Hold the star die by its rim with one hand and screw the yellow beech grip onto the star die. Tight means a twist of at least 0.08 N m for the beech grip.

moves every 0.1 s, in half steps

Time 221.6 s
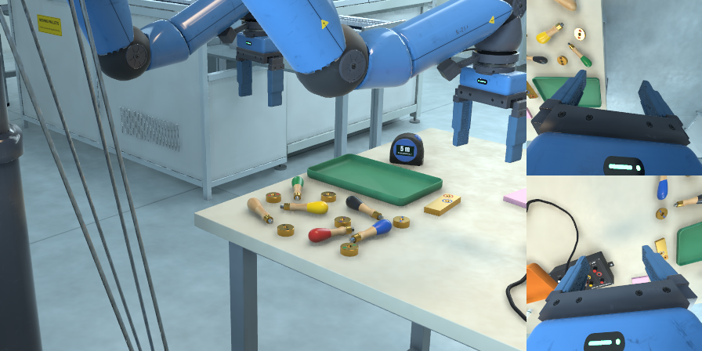C520 R588595535500600500442500582094e522549493 L498595621500600500442500582094e439561573

R500500500500500500460 L500500500500500500460
R497500500500490500460 L502502493500484500460
R491500502500474500460 L506504485500460500460
R481500502500458500500 L513512470500436500500
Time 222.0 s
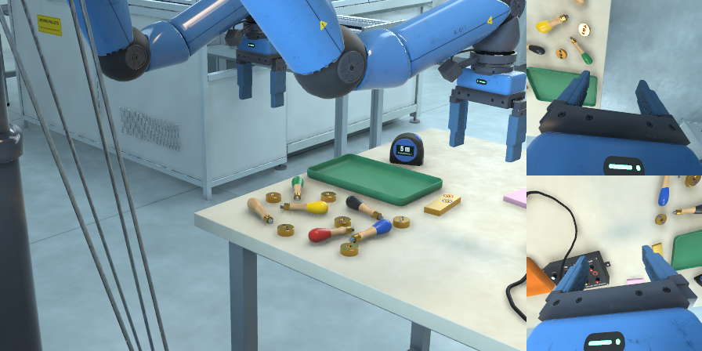C520 R587595535500600500432500573092e521549493 L499596619500600500427500568076e439561572

R470502503500444500500 L521522452500414500460
R464502505500436500460 L526530435500404500471
R459502506500436500472 L529532428500400500500
R458504504500436500500 L532536426500400500500
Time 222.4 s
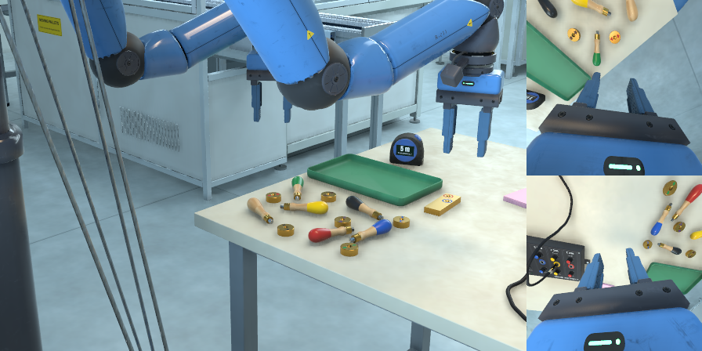C520 R579595536500600500406500534042e516553492 L505602605499600500400499502041e438562567

R459504506500436500500 L534540425499400498500
R458504507500436500500 L534544425500400497500
R458504507500436500500 L534546425500400500500
R461502504498436501500 L532552426499400498500
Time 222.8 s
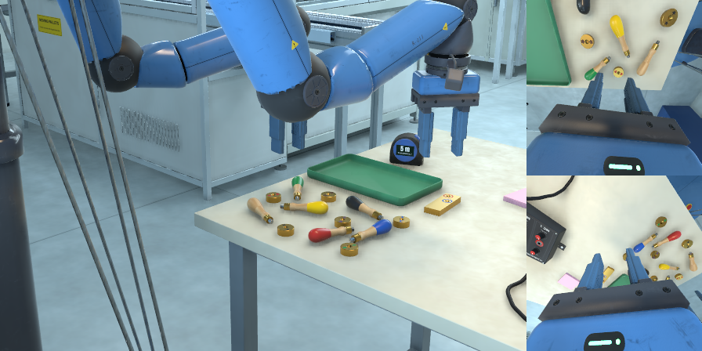C520 R570596538500600500401501485042e509556490 L512612589499600500426500433039e438563562

R465502504498436501500 L532560429500400497500
R472502503500446500500 L524558445499420498500
R484502502501462502500 L513548468499450498500
R494500502501480502500 L506532485500474500500
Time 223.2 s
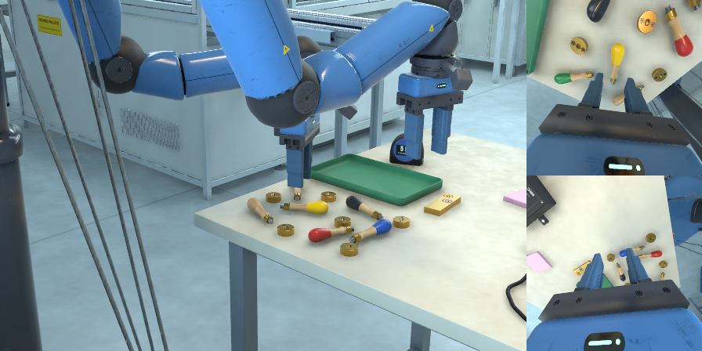C520 R565597538500600500412500453042e506558489 L516623579500600500466500406039e439563559

R498500501500492500500 L502514496500490500500
hold
hold
hold
L499500498
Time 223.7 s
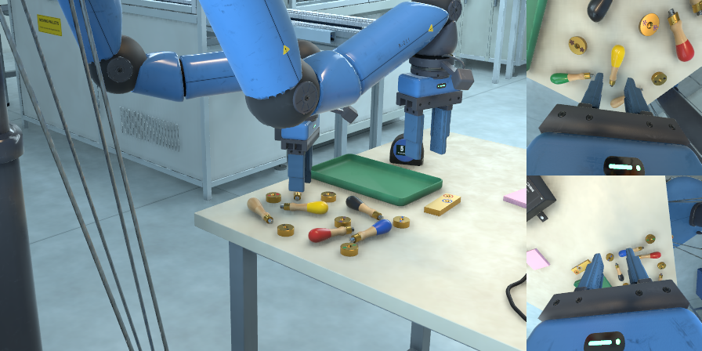C520 R565597539500600500413500450042e505558489 L516625578500600500470500405039e439563559

hold
hold
hold
L499514498
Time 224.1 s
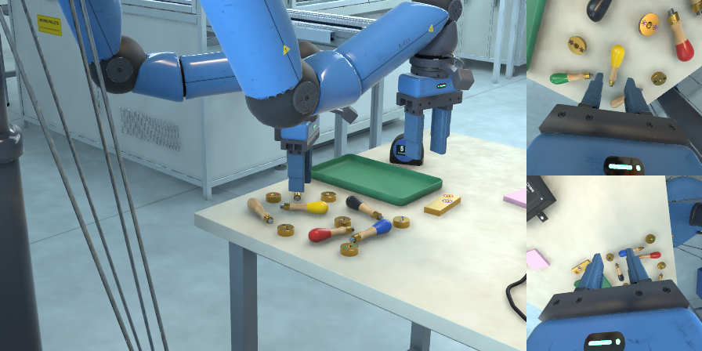C520 R565597539500600500413500450042e505558489 L516625578500600500470500405039e439563558

L499530498
L500544500500498500500
L501548502
L500540500
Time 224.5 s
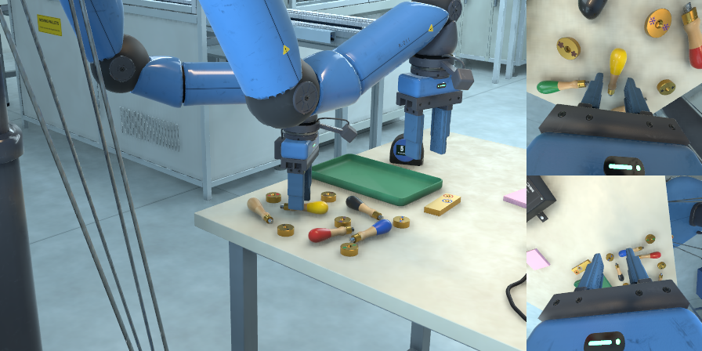C520 R565597539500600500413500450042e505558489 L516635578499600500470500404039e440563559

L500526500
L500512500
hold
hold
hold
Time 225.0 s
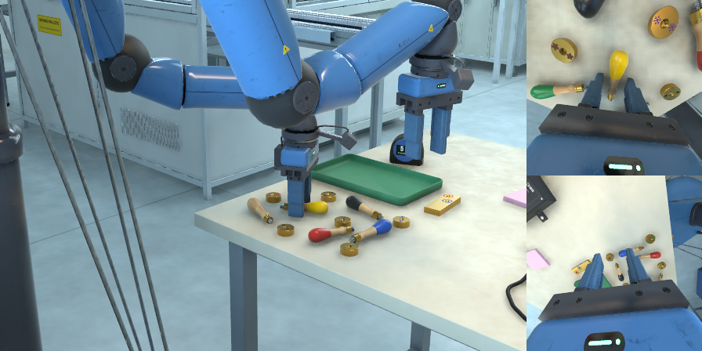C520 R565597539500600500413500450042e506558489 L516638578500600500471500404039e440562559

hold
hold
L501498502
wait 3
L500500500500500500460
hold
hold
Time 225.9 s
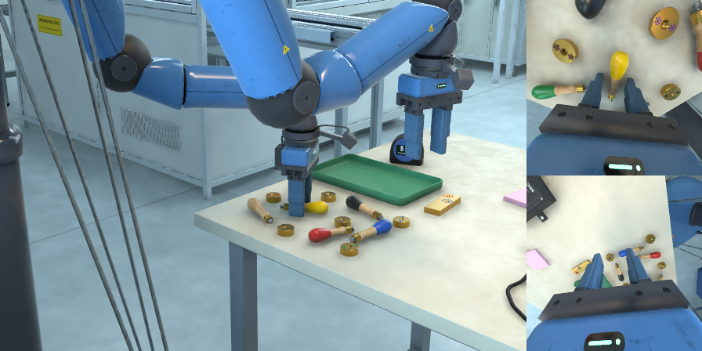C520 R565597539500600500413500450042e506558489 L516638578500600500471500404039e441562559

hold
hold
hold
hold
hold
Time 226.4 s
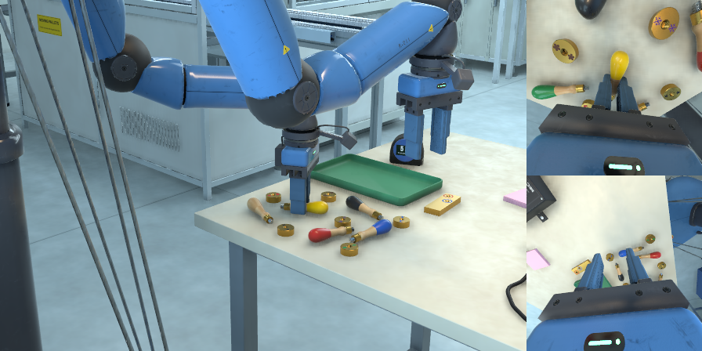C520 R565597539500600500413500450042e506558489 L516638578500600500471500404015e441562559

R494498499503490500500 L498482497
R484498499507470500500 L496452491
R469496498510448497500 L492434479490510493500
R448494497515430496500 L487434460470528480500
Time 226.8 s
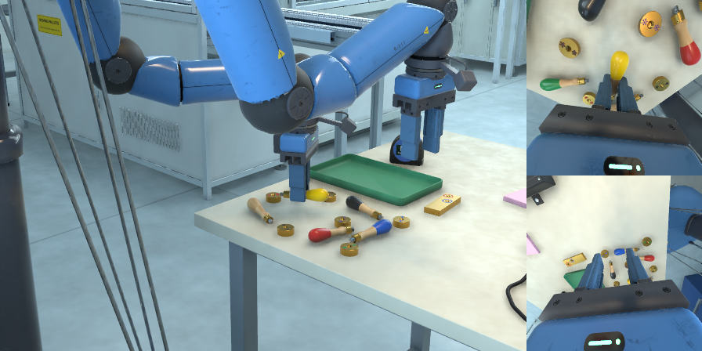C520 R562596539500600505426503433042e502560486 L516629576502600497468498405015e437563558

R428494497518420494500 L483446448458538467500
R419494498520420493500 L483462448456538458500
R413496500520420490500 L486476451461534452500
R411498502520418490500 L490482453466528445500
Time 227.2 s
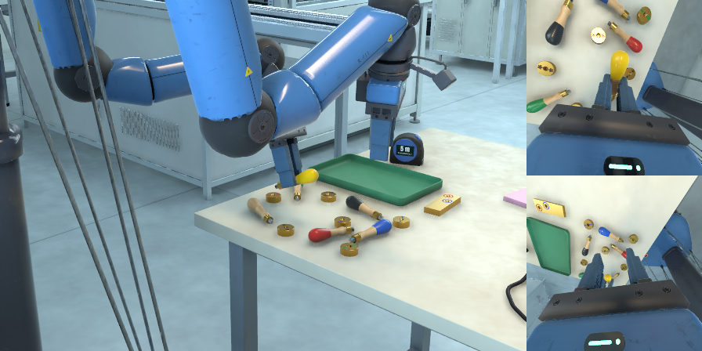C520 R547595538499599517471516406042e489565477 L513620566522592468443485419015e423566556

R408502504520420487500 L492488456473522440500
R406504508522420486500 L493492458478516437500
R404512515522422483500 L493494460484508435500
R402522523524422482500 L493498468491500434500
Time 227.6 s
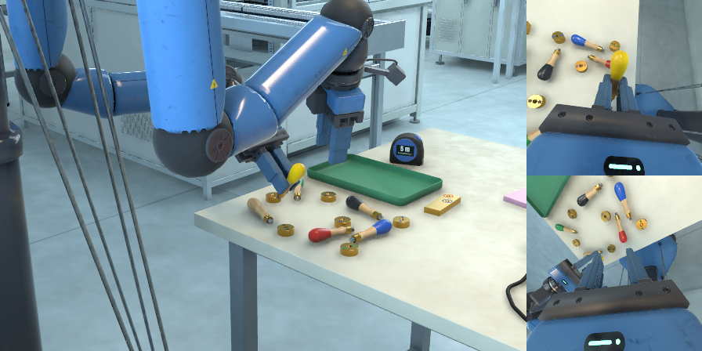C520 R524596541495594532539532414042e476567465 L511618556556563446428504431015e409567550

R416526528521434484500 L494502479496494445500
R445524526514458489500 L497506490498492461500
R474518519509478496500 L502506496500494477500
R492510509 L503502500500498490500
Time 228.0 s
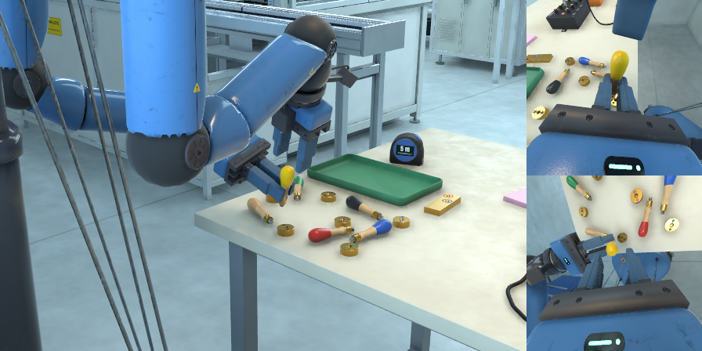C520 R511601545491591540568535436042e472567459 L510619553574542447435523428015e402566545

hold
R500500500500500500500 L499500498
hold
R500498500
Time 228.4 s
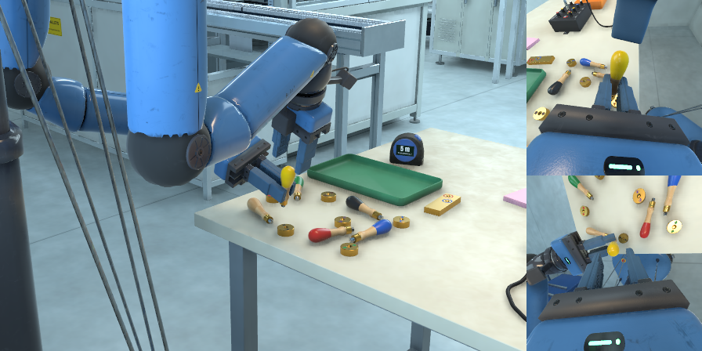C520 R511602546490591541569536438042e472567459 L510619553575540448436525427015e402566545

hold
R501498502
L499500498
hold
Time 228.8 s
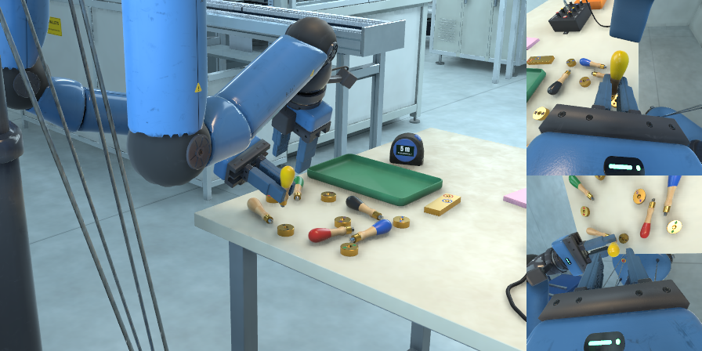C520 R511602546490591541569536438042e472567459 L510619552575541448436525428015e402566545

hold
hold
R498510504499498498500
R494522509
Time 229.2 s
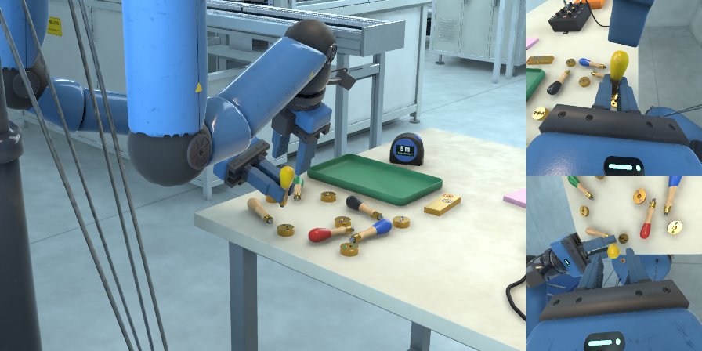C520 R511603547490591540570535438042e472567459 L510619552575541448436525428015e402566545

R494530515
R495534516
R495528514
R496518508
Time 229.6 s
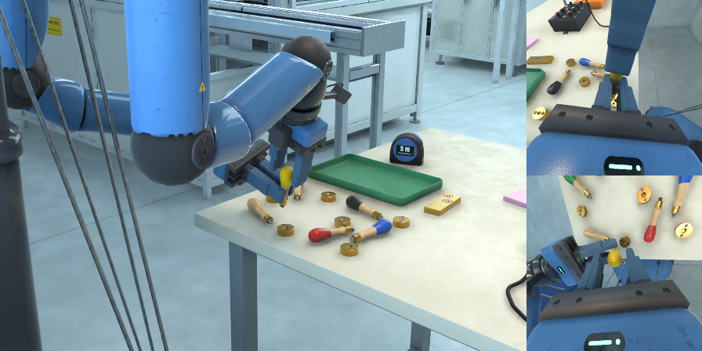C520 R510609550490591540570535438042e473567460 L510619552575541448436525428015e402566545

R498508504
R500502500
hold
hold
R500500500499500498460
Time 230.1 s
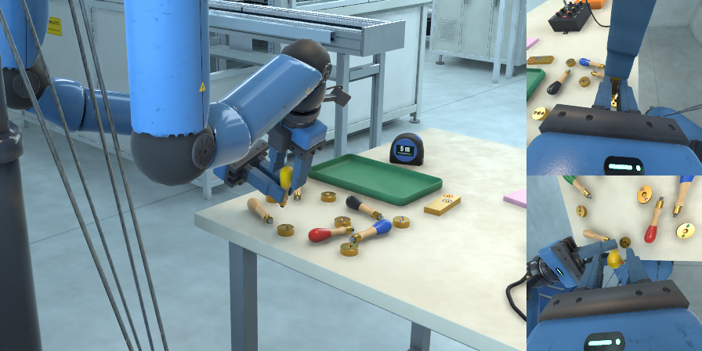C520 R509610550490591540570535438042e473567460 L510619552575541448436525428015e402566545

R500500500499500498460
R500500500500500500460
hold
R500500500500500500462
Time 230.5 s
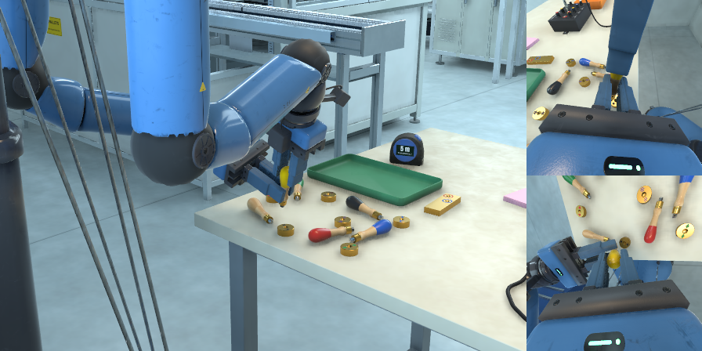C520 R509610550490591540570535438024e473567460 L510619552575541448436525428015e402566545

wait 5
L500498500500500500526
hold
hold
L500500500
hold
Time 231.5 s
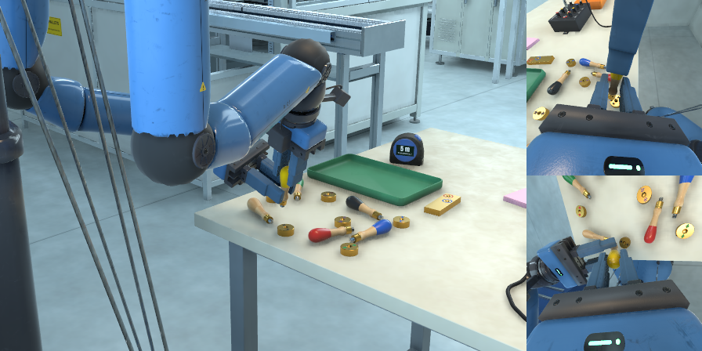C520 R509610550490591540570534438023e473567460 L510619552575540448436525428023e402566545

hold
hold
hold
R500500500496496498500 L500506500495498504500
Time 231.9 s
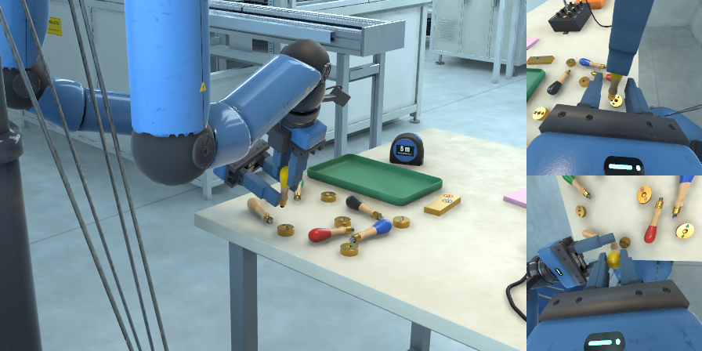C520 R509610550490591540570534438023e473567460 L510619552575540448436525428041e402566545

R498500501485492494500 L502516499487492510500
R498502504476490491500 L503530498482490513500
R499504508466486488500 L504540499480488513500
R500510513460484487500 L504546499480488513500
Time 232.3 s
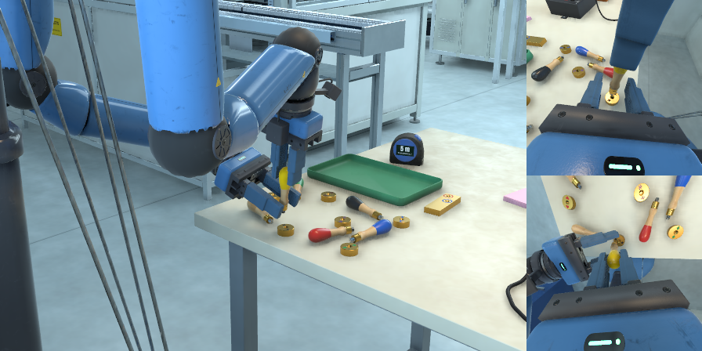C520 R509611551494597523577519439023e477567467 L511625552575540448440510421041e404566547

R501516514459484486500 L503548498484492512500
R498518511469486488500 L503540498490494507500
R498516507485492494500 L502530499
R498512501 L499516498
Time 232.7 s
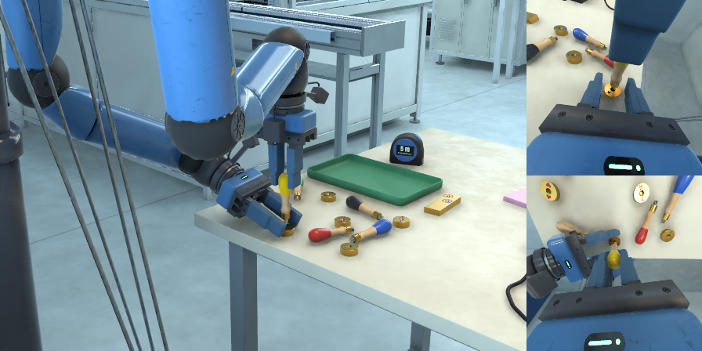C520 R509615554501600500583499445023e481565479 L511634552575540448443500418041e408567549

L499504498
hold
R500500500 L500500500
hold
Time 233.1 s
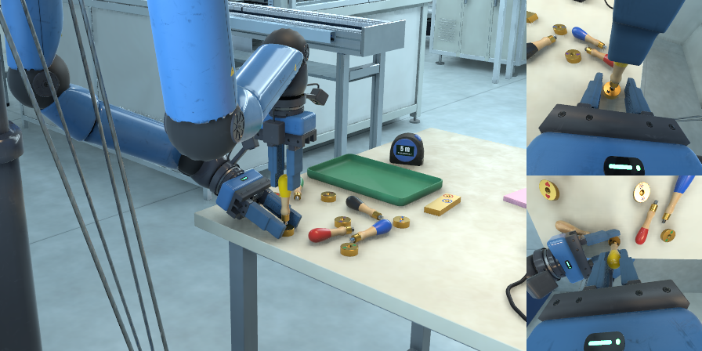C520 R509616553501600501583499445023e481565479 L511634551575541448443500418041e408567549

hold
hold
L501500502
hold
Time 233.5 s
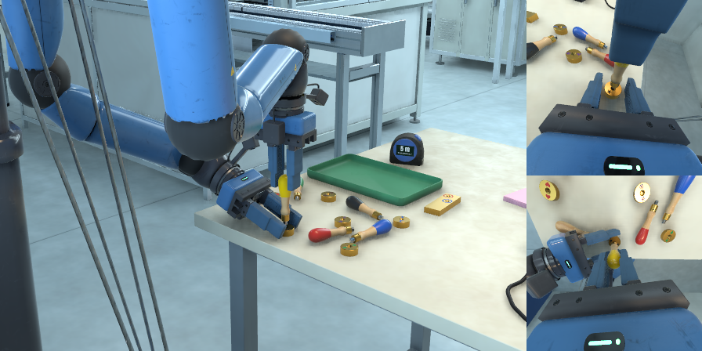C520 R509616553501600500583499445023e481565479 L511634552575540448443500418041e409567550

hold
hold
L500500500498500501460
hold
hold
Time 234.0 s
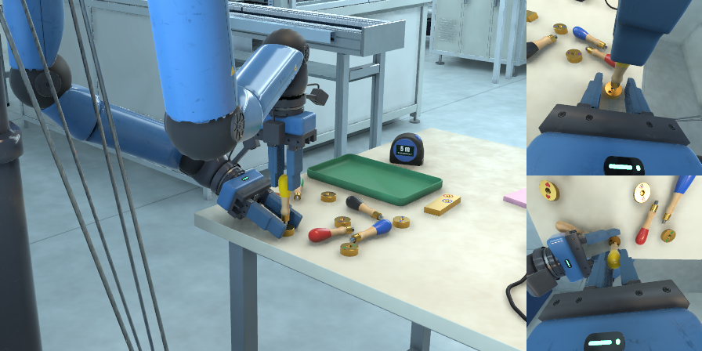C520 R509616554501600500583499445023e481565479 L511635552575540448443500418041e409567550

hold
hold
hold
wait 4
R502502499498500501500
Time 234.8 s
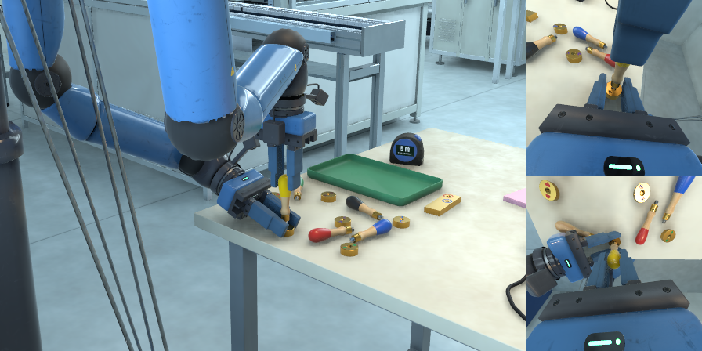C520 R509616554501600501583500445023e481565479 L511635552575541448443500418029e409567550

R503504500
R501504502
R500504500
R500504500
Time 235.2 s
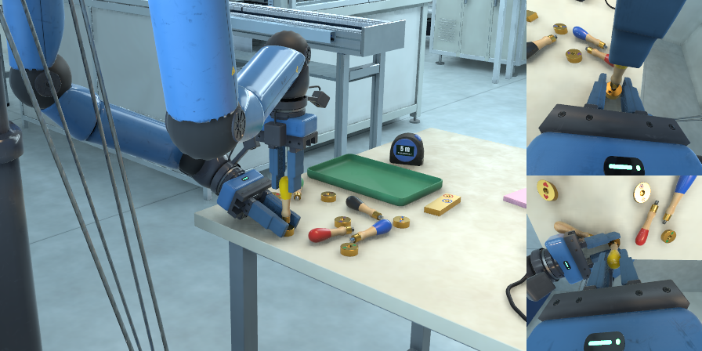C520 R509617554500600500583500445023e481565479 L511635552575541448443500418029e409567550

R500504500501508502500
R500502500500550500500
R499500498500594500500
R500500500500614500500
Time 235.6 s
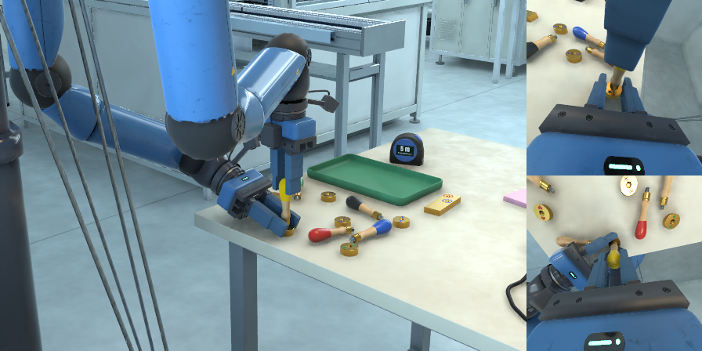C520 R509618553500600500566500425023e481565479 L511634552575540448443500418029e409567550

R500500500500618500500
R500500500500618500500
R499500498500618500500
R499500498500618500500
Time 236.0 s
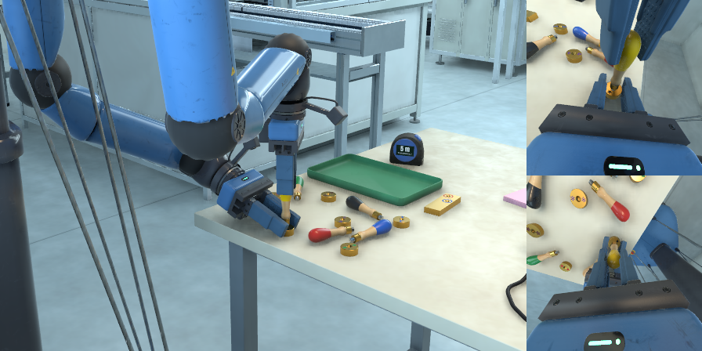C520 R509618553500600500484500401023e481565479 L511634552575540448443500418029e409567550

R499500498500618500500
R499500498500620500500
R500500500500618500500
R500500500500618500500
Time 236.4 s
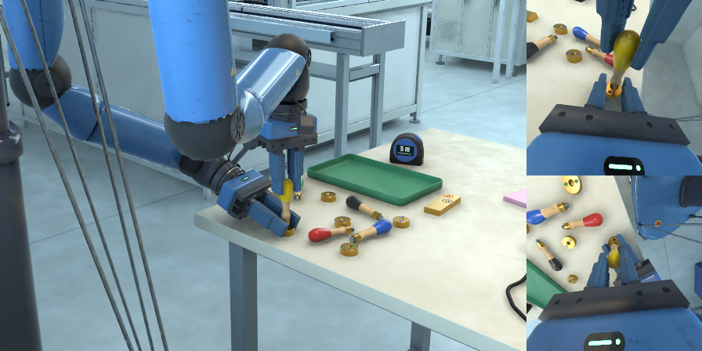C520 R509618553500600500408500462023e481565479 L511634552575540448443500418029e409567550

R500500500500618500500
R500500500500618500500
R498500501500618500500
R498500501499618498500
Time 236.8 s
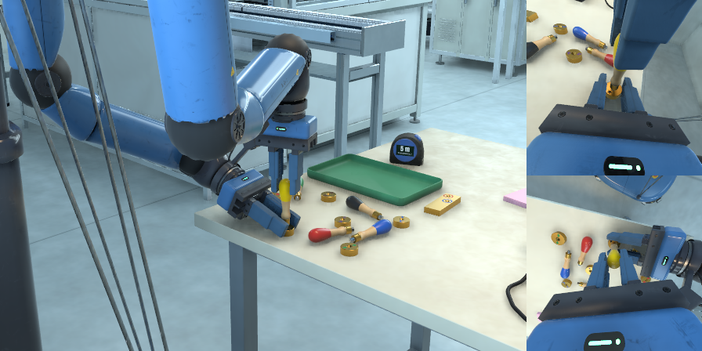C520 R509618553500600500412500548023e481565479 L511634552575540448443500418029e409567550

R498500501500618500500
R500500500500618500500
R500500500500618500500
R500500500500618500500
